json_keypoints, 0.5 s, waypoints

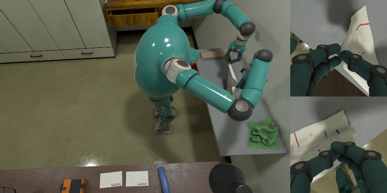R 408 -232 1032, -1 0 -100, -64 -77 1, 0, tips 0 -5 144, 12 -3 143, -12 5 147. L 409 -29 1034, 0 -1 -100, 71 -71 1, 0, tips 0 12 146, 12 -5 147, -12 -3 147. Base. Camera -124 -782 1840, -3 53 -85, 100 -2 -5
{"right": {"points": [409.3, -232.0, 1151.7, 414.5, -224.1, 1031.7, 401.7, -239.5, 1031.8], "thumb": [0.0, -5.1, 143.7], "index": [11.5, -3.5, 143.0], "middle": [-11.5, 4.7, 147.0]}, "left": {"points": [408.8, -27.0, 1153.6, 415.6, -35.7, 1033.7, 401.5, -21.6, 1033.6], "thumb": [0.0, 11.8, 145.8], "index": [11.5, -5.1, 146.9], "middle": [-11.5, -2.9, 147.5]}, "base": [0.0, 0.0, 0.000]}

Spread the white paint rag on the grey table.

{"right": {"points": [408.6, -232.6, 1151.2, 413.8, -224.7, 1031.1, 401.0, -240.4, 1031.3], "thumb": [0.0, 11.7, 133.5], "index": [11.5, -11.6, 138.3], "middle": [-11.5, -12.5, 138.3]}, "left": {"points": [409.6, -26.3, 1153.5, 415.7, -35.7, 1033.6, 401.4, -21.2, 1033.5], "thumb": [0.0, -11.3, 133.3], "index": [11.5, 11.5, 137.4], "middle": [-11.5, 16.6, 136.9]}, "base": [0.0, -0.2, 0.000]}
